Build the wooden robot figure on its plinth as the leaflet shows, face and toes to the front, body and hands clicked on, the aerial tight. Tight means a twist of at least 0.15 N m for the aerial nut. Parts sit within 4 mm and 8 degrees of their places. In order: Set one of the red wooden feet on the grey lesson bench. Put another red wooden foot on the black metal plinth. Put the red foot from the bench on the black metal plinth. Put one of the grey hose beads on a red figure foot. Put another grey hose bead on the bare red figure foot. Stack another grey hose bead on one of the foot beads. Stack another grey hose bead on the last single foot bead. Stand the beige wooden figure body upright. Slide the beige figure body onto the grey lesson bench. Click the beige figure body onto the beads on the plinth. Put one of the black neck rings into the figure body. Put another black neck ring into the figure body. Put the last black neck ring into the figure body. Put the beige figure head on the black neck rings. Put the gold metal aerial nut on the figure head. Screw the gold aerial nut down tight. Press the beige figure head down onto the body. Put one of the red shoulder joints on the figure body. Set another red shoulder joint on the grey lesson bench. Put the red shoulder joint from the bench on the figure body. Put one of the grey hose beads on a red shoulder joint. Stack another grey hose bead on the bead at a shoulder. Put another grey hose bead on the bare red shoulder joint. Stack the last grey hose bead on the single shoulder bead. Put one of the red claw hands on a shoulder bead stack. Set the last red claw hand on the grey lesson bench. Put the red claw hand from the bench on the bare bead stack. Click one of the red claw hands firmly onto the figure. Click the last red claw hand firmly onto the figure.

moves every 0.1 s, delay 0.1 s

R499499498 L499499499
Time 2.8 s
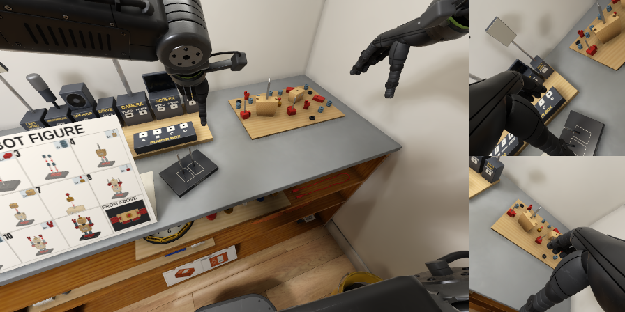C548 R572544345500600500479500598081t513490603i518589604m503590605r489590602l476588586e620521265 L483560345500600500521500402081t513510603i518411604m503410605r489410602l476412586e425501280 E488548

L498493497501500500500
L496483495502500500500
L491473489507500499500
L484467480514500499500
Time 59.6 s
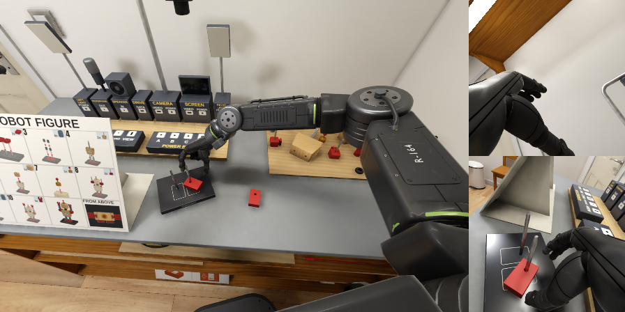C548 R472611339487592463405500532058t513505604i520575605m505575605r492533555l482533551e567552324 L408519333508541591513590459081t513510603i518411604m503410605r489410602l476412586e373545220 E488548

R498515484500508500500l500500499
R499516490
R500516495e493501501
R501511498e495502501
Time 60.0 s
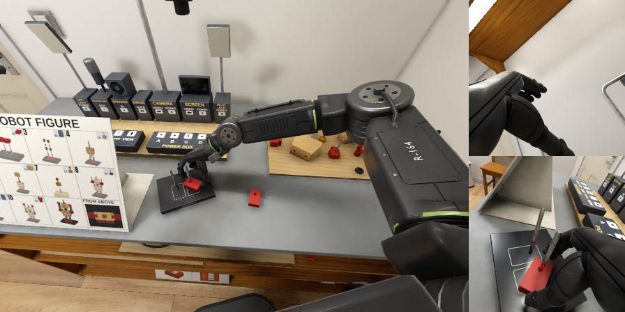C548 R471616335484592464408500540058t513504604i520575605m505575605r492534556l482533550e567550324 L408519333508541591513590459081t513510603i518411604m503410605r489410602l476412586e373545220 E488548

Re497502501
hold
R501501499
hold
Rt500501500i500499500
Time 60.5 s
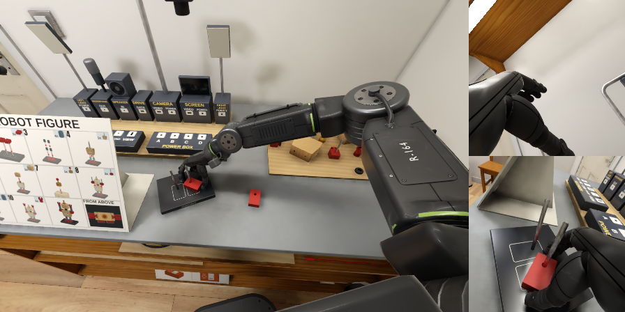C548 R471619334484592464409500541058t513504604i520575605m505575605r492534556l482533550e566551324 L408520333508541591513590459081t513510603i518411604m503410605r489410602l476412586e373545220 E488548

Rt500506500i500495500m500495500
hold
Rt500505500i500495500
Rt500499500i500495500m500495501
Ri500495500
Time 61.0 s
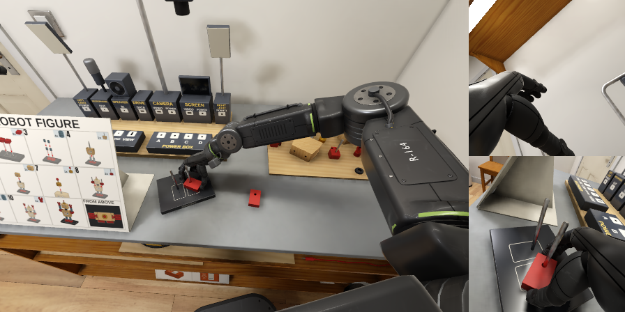C548 R471619334484592464409500541051t513508604i520570605m506572605r492534556l482533550e566551324 L408520333508541591513590459081t513510603i518411604m503410605r489410602l476412586e373545220 E488548

Ri500498500m499495500
Ri500501500m499495500
Rm499495500
Rm500495500
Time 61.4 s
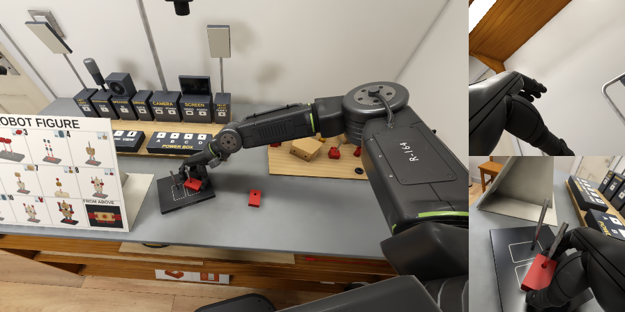C548 R471619334484592464409500541050t512506604i520567605m506569605r492534556l482533550e566551324 L408520333508541591513590459081t513510603i518411604m503410605r489410602l476412586e373545220 E488548

hold
Rm500498500
Rt501518499i499492500m499493499r500500499
Rt502533493i499484497m499486496r500500497l501500498
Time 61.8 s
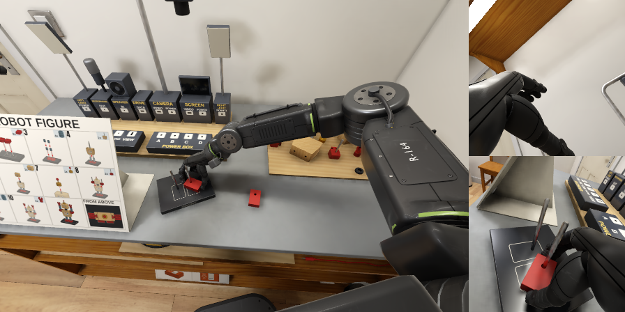C548 R471619334484592464409500541049t513506604i520568605m506567605r492534556l482533550e566551324 L408520333508541591513590459081t513510603i518411604m503410605r489410602l476412586e373545220 E488548

Rt504542487i498479496m499480494
Ri498479495m499479493l501500498
Rt504541486i498477494m499477493r500500498l501500498
R502500499r500500498
R503500499r500500498l500500498
R505500499
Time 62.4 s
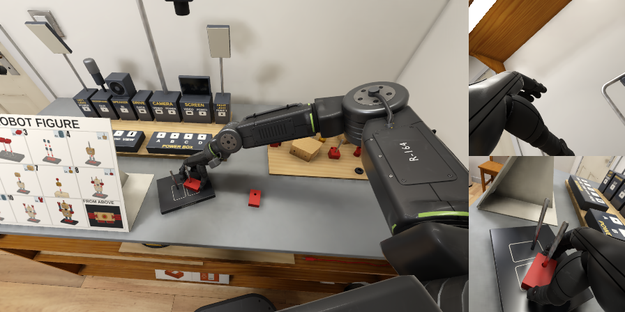C548 R471619334484592464409500541043t513510605i520566605m507566605r492534552l483533547e566551324 L408520333508541591513590459081t513510603i518411604m503410605r489410602l476412586e373545220 E488548

R507500499r500500498l500500498
R509500499
R512500498
R514500498m497476491r500501498l500501499
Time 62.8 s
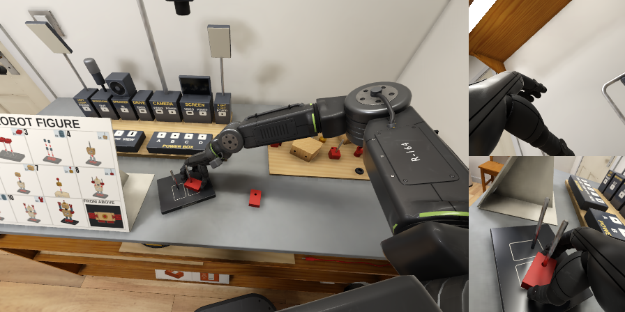C548 R472619334484592464409500541043t513511605i520567605m507568605r492533550l482533545e568551324 L408520333508541591513590459081t513510603i518411604m503410605r489410602l476412586e373545220 E488548

R516500497t503537487i497474494m497474491
R518501497
R519501497t503537486i498474495m499474492r499501499l500501499
R518501497
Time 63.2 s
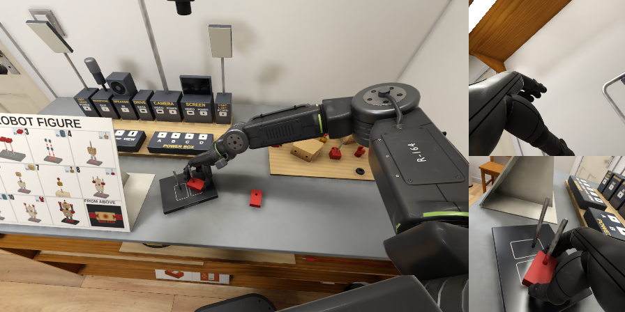C548 R475619334483592464409499541043t513514604i520570605m506570606r492534548l482534544e572551323 L409520333508541591513590459081t513510603i518411604m503410605r489410602l476412586e374545220 E488548

R516501498
R514500498500500499500
R512500498
R511500498
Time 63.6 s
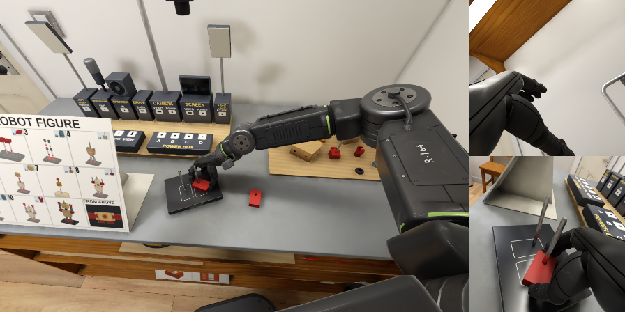C548 R479619333483592464409499541043t513514604i521570605m507571606r491535547l482534543e575551322 L409520333508541591513590459081t513510603i518411604m503410605r489410602l476412586e373545220 E488548

hold
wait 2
R505501499
R501501499500501499500t503531490i497477496m497477494r500501499l500501500
R497500499500502499500t503527492i497479496m497479494
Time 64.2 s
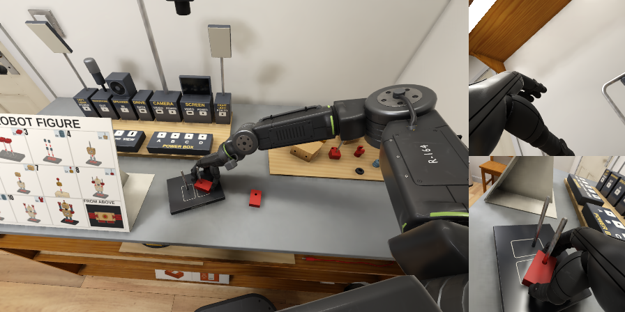C548 R480619333483592464409499541043t513515604i521571605m507571606r491535547l482534543e576551322 L409520333508541591513590459081t513510603i518411604m503410605r489410602l476412586e374545220 E488548

R497500499500506499500t503524494i498481497m498481495e488488503
R498501500500511499500t502522495i499483498m499483497
R500501499500516499500t501522495i499486498m499486497e486467501
R501501497500520500500t501522496i499488499m499489498e491475500
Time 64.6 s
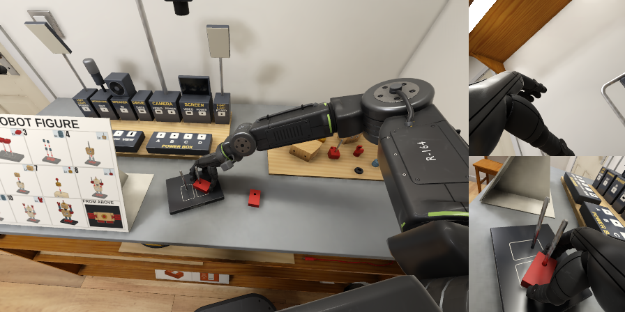C548 R478619333482592465411500546044t514511605i520568605m506568605r491536547l482535543e573547323 L408520333508541591513590459081t513510603i518411604m503410605r489410602l476412586e373545220 E488548

R502501495499522500500t500521496i499490499
R501501495499524500500m499490498
R501501497500525500500t500520497
R501501498500526500500
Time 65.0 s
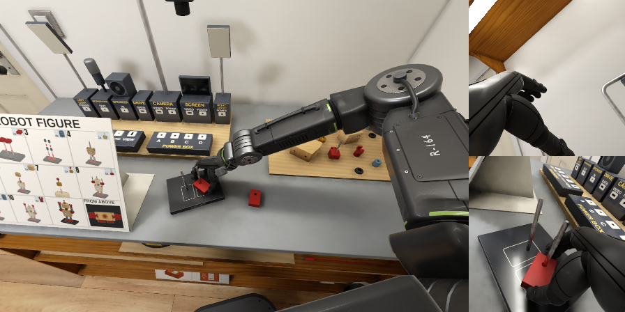C548 R478619333475592470424500565045t513511604i520568605m506568605r491536547l482535543e574544322 L408520333508541591513590459081t513510603i518411604m503410605r489410602l476412586e373545220 E488548

R500501498500526500500t502519497
R500500498500525500500t502520497m499490499e500524499
R500500498500524500500i499491499
R500500498500522500500m499491499
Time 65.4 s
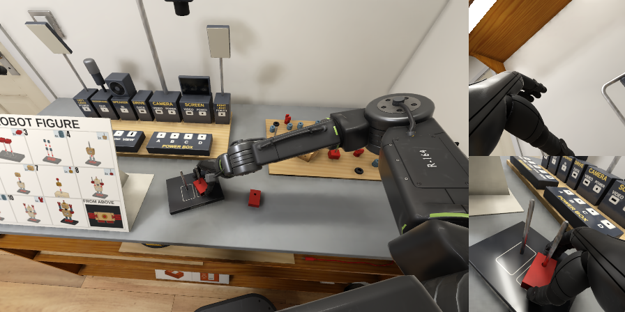C548 R478619332467592479446500584045t513510605i520568605m506568605r491536547l482535543e577555322 L408520333508541591513590459081t513510603i518411604m503410605r489410602l476412586e373545220 E488548

R501501498500518500500
R501501498500514500500
R501501499500509500500
hold
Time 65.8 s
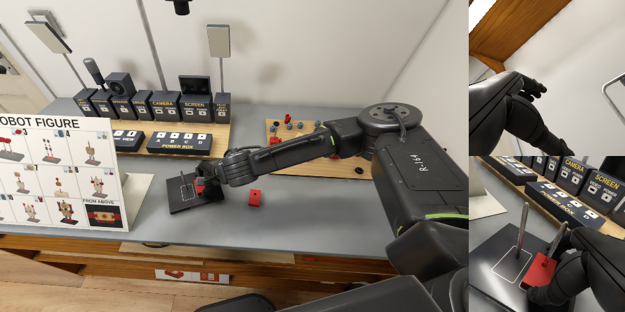C548 R477619332463592486465500594045t513510605i520568605m506567605r491536547l482535543e575559322 L408519333508541591513590459081t513510603i518411604m503410605r489410602l476412586e373545220 E488548

hold
hold
hold
Li499500500m500506500r500501500
Li498500500m500528495r500517501l501507503
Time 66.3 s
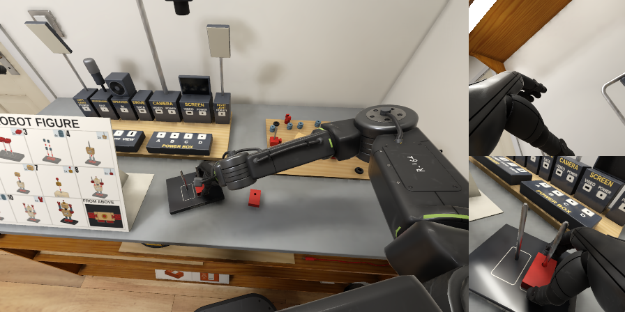C548 R477619332463592488469500595045t513510605i520568605m506568605r491536547l482535543e574560322 L408519333508541591513590459081t513510603i518411604m503411605r489410602l476412586e373545221 E488548

Li496500500m501547477r501544489l503531505
Li496500500m502542464r502553464l506551488
Lm502523467r502536457l505545464
Lm501507482r501512469l505521461
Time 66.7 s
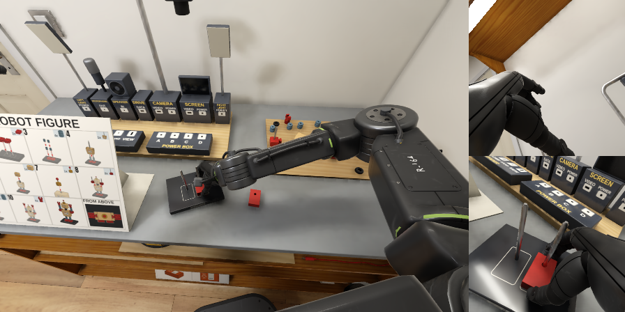C548 R477619332463592488469500595045t513510605i520568605m506568605r491536547l482535543e574560322 L408519333508541591513590459062t513510603i513411604m505460577r491463579l479457584e373545221 E488548

Ll501503477
Lm500500495r500500497l500499493
Rt501515498i500493499m499493499 Lt500498501i500503501r500499496l500500498
Rt500505500i500498500m500498500 Lt500492501i500508501
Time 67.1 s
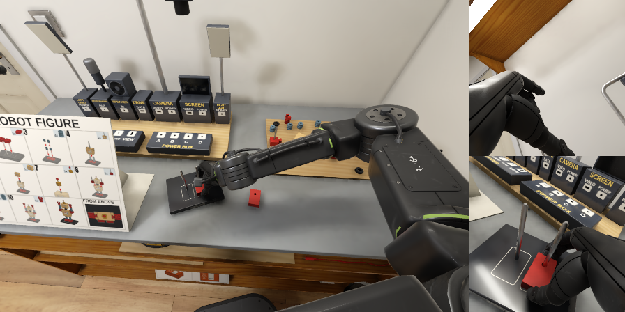C548 R477619332463592488469500595045t513510605i520568605m506568605r491536547l482535543e574560322 L408519333508541591513590459060t513511603i513412604m505463564r491467558l483467551e373545221 E488548

Rt500499500i500501500m500501500 Lt500489501i500512501l500500499
Rt500499500i500501500 Lt500488501
Rt500499500i500502500m500503500
Rt500499500i500503500m500503500
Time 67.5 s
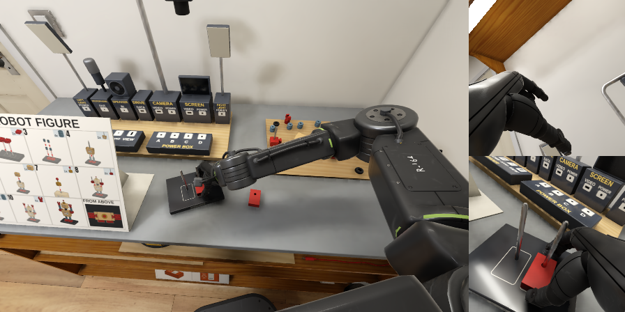C548 R477619332463592488469500595048t513507605i520569605m506568605r491536547l482535543e574560322 L408519333508541591513590459041t513498606i513425606m505463562r491466555l482467550e373545221 E488548

Rt500495500i500506500m500507501r500499501l500499501 Lt500496500i500509500l500500499
Rt500496500i500504500m499508501l500500502 Lt500503499i499500500l501500500
Rt499498500r500499505l500499503 Lt500496500i500505500l501500500
Rm498506500r500499504l501498505 Lt500501499i500495499l500500501
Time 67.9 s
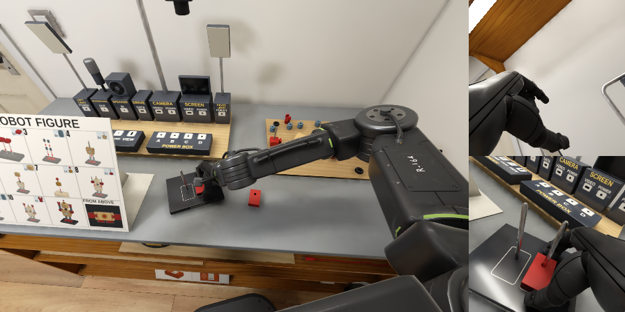C548 R477619332463592488469500595057t513503605i520574605m506572605r491535548l481535544e574560322 L408519333508541591513590459037t513496605i512429606m505463562r491466555l482467550e373545221 E488548

R501499500m498505500 L503500500
R501492499t500501500r500499503l500500502 L511505500497501499500
R502483500l500500501e502486501 L521511500494503498500
R509471505503501501500m500499500l500500501 L536519500490505497500t500501500
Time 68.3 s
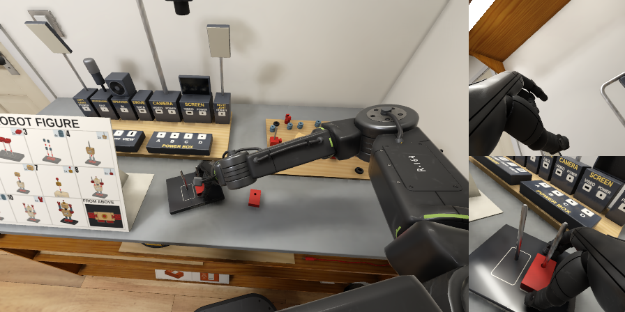C548 R477618332463592488469500595059t513504605i520574605m504577605r492534553l482533548e575560322 L410520333508542590513589457039t513496605i513425605m505463562r491466555l482467551e373545221 E488548

R518462510506501502500m501497500r500500502 L547525500487507496500l500500499
R530456518511502503500m501497500l501500501 L556530501485508496500
R538453523514503504500 L559532501483509496500
R543452527516504504500m500499500e546480478 L560533502483509496500e507472534
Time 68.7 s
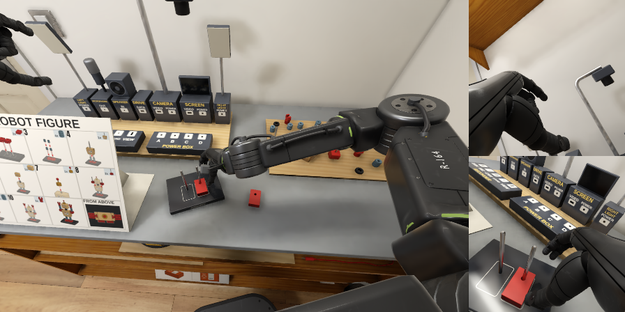C548 R483606336461592495470492595057t513504605i520574605m505575605r492533555l482533549e580554320 L425529333517554583513582444040t513497605i513425605m505463562r491466555l482467550e373541226 E488548

R545452528517504504500e546481474 L560533502482509497500e509469537
R545452528517504503500 L560533501483509497500e513468541
R545452527517504503500 L559533501482509497500
R544452527517504503500 L559533501482509498500
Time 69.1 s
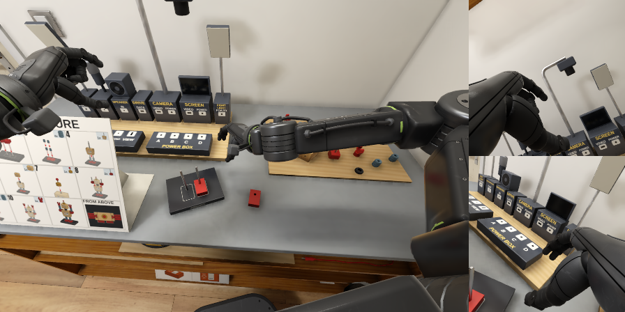C548 R498590346457589515475473593057t513504605i520574605m505574605r492533555l482533550e595548312 L444541334527568568510569428040t513497605i513425605m505463562r491466555l482467550e375531237 E488548

R544452528517504503500 L559533502482508498500
R544453528517504503500 L560533502483508498500e529476552
R544452528517504503500 L560534502483508498500e533478552
R544452528517504503500 L559534502483509499500e537481551
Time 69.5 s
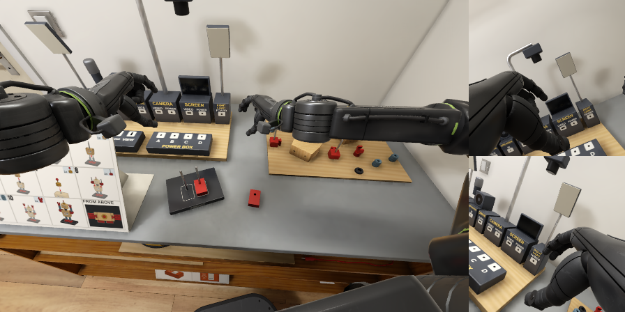C548 R512574356455583533481455587057t513504605i520574605m505574605r492533555l482533550e608545301 L464553334534579550504552415040t513497605i513425605m505463562r491466555l482467550e383523253 E488548

R544452528517505503500 L558535502482509499500e539486550
R544452527517505503500 L556537501482509500500
R544453527517505503500 L553542499482508500500
R543454527517504502500 L547547496483508500500
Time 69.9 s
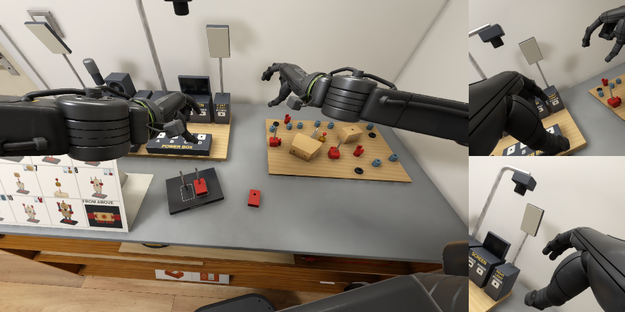C548 R526558366455574551486438578057t513504605i520574605m505574605r492533555l482533550e615545291 L483565334539587529495534406040t513497605i513425605m505463562r491466555l482467550e395517270 E488548

R541456526517504502500 L541552494483508500500e534514539
R534462522515504502500 L536556492483508500500e532518535
R525470516511503501500 L532558491483508501500e531521532
R515482509507502501500 L529560490485507501500e530528531
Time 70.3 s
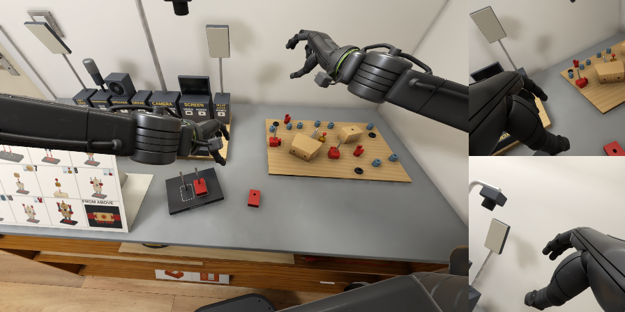C548 R539544375456562565491425566057t513504605i520574605m505574605r492533555l482533550e619546285 L497583332540591508486514402040t513497605i513425605m505463562r491466555l482467550e407520283 E488548

L527561489487506501500e528533529
R501496500 L524561488492504501500e523540526
L522559487e521546523
L517550488e516544517
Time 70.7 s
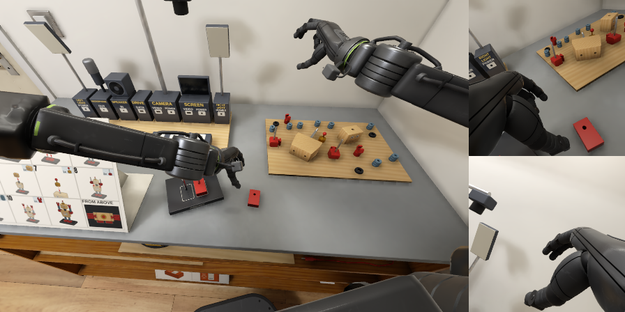C548 R542541377457559568492422563057t513504605i520574605m505574605r492533555l482533550e619546284 L506603328538592492480500402040t513497605i513425605m505463562r491466555l482467550e416530293 E488548

L513538490e513535512
L507523494
L503511496
hold
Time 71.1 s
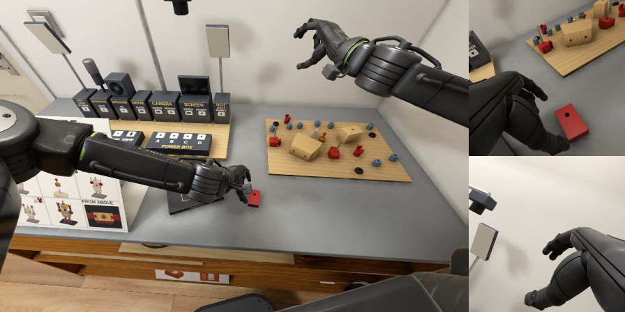C548 R542541377457559568492422563057t513504605i520574605m505574605r492533555l482533550e619546284 L511616325538592492479500402040t513497605i513425605m505463562r491466555l482467550e421543298 E488548

hold
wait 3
R498499498
R497498498 L499499500
hold
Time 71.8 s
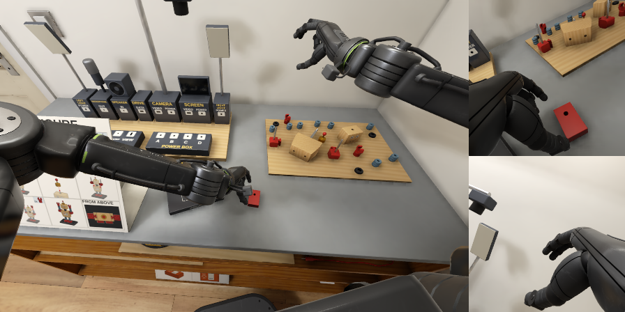C548 R542541377457559568492422563057t513504605i520574605m505574605r492533555l482533550e619546284 L511616325538592492480500402040t513497605i513425605m505463562r491466555l482467550e421544298 E488548

hold
L499499499
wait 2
L507504496
L513509495500499500500
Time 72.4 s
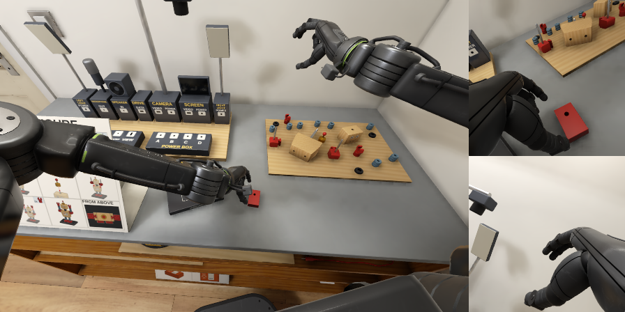C548 R542541377457559568492422563057t513504605i520574605m505574605r492533555l482533550e619546284 L511616325538592492480500402040t513497605i513425605m505463562r491466555l482467550e421544298 E488548

L516514494
L513516495
L507517496
L502516498
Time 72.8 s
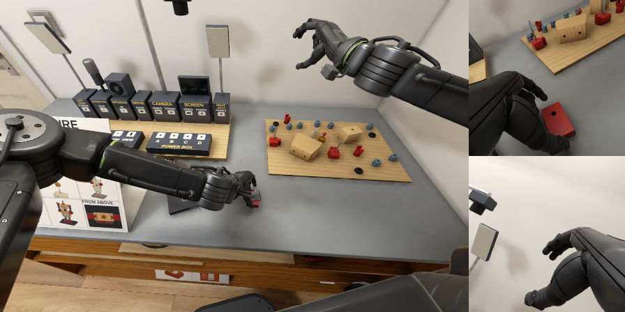C548 R542541377457559568492422563057t513504605i520574605m505574605r492533555l482533550e619546284 L516620324538592492480500402040t513497605i513425605m505463562r491466555l482467550e425548300 E488548

L500512498
hold
hold
L499499499
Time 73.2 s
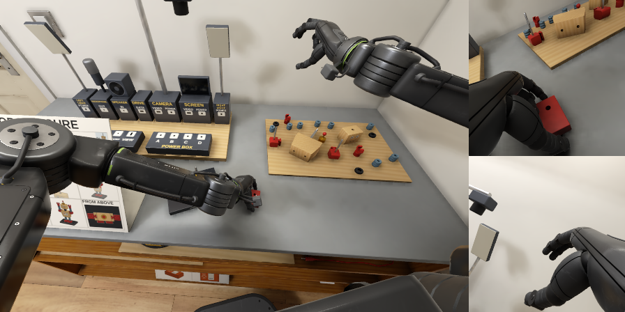C548 R542541377457559568492422563057t513504605i520574605m505574605r492533555l482533550e619546284 L516624324538592492480500402040t513497605i513425605m505463562r491466555l482467550e426552300 E488548

hold
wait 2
Lt500498500i500504501
Lt500496500i500507501
Lt500496500i500506500
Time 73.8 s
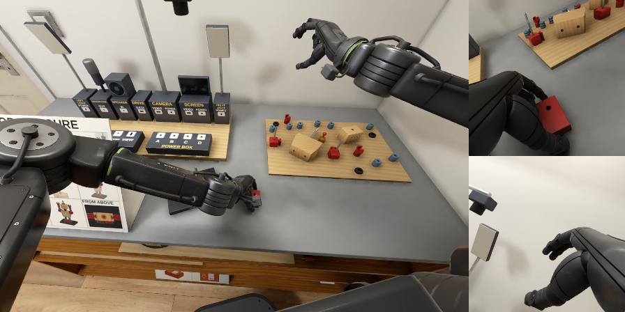C548 R542541377457559568492422563057t513504605i520574605m505574605r492533555l482533550e619546284 L516624324538592492480500402038t513496605i513427605m505463562r491466555l482467550e426552300 E488548

Lt500496500
Lt500497500i500504500
Lt500497500i500505500
Lt500498500i500503500
Lt500492500i501508499m500500499r500500499l501500499
Lt500486499i501513498m500500497r500500497l501500498
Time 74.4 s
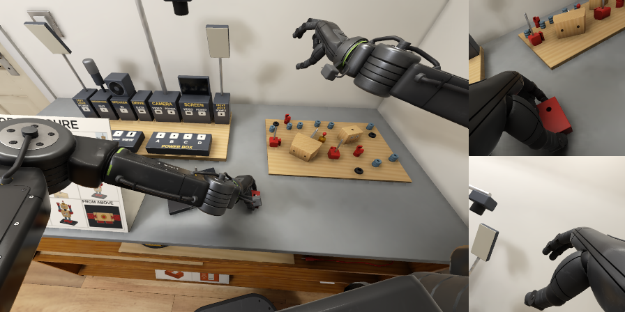C548 R542541377457559568492422563057t513504605i520574605m505574605r492533555l482533550e619546284 L516624324538592492480500402032t513493605i513433605m505463562r491466555l482467550e426552300 E488548

Lt501485499i501514498
L500498499t501483498i501515498m500500497l501500498
L499491499i502516498m500500497r500500498l501500498e502491500
L498481499500499500500r500500498e498484499
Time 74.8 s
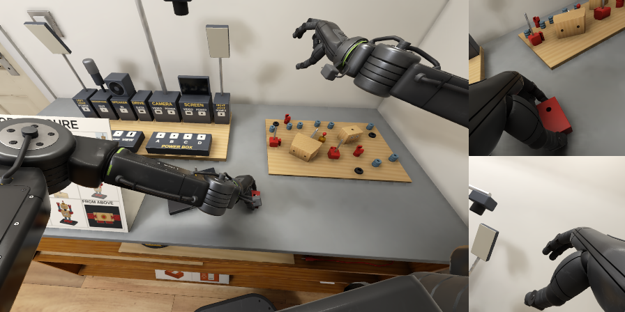C548 R542541377457559568492422563057t513504605i520574605m505574605r492533555l482533550e619546284 L516624324538592492480500402030t513491605i512434605m505463559r492466553l482467548e426552300 E488548

Re499497501 L492467499500497500500m500500497r500500498l500500498e491472496
L483456499500495500500e485465492
L468453500500491500500i501516497m500500498r500500498l500500498e473462486
L454457499500488500500m500500498r500499498e463465479
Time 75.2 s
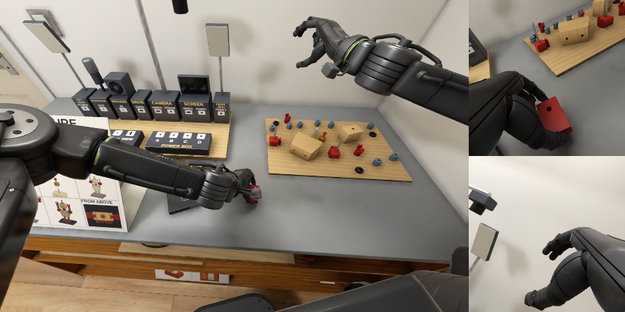C548 R542540377456559568492423563057t513504605i520574605m505574605r492533555l482533550e619545284 L514615324538592494483500401030t513491605i513434606m505463555r492466550l482467545e424544299 E488548

L444463499500486500500e454470472
L438467500500485500500e452475467
L436469500500484500500m500499499r500499499l500499499e451478462
L435470500499484500500e453480458
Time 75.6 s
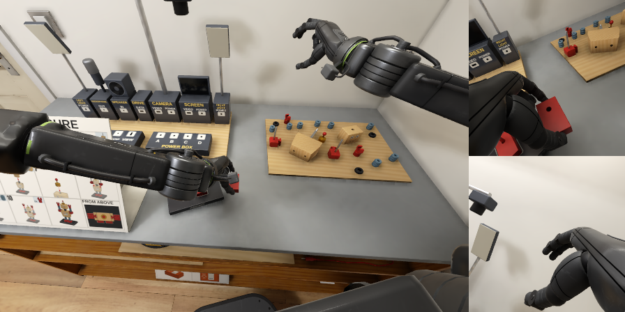C548 R542541377456559568492422563057t513504605i520574605m505574605r492533555l482533550e619545284 L498602324539592500498501400030t513491605i513434605m505463554r492465549l482467544e410534291 E488548

L435471499499484500500e457482455
L435473499499484500500e458486452
L436478499500485501500r499499499l500499500e462492452
L439487500500486501500e465500455
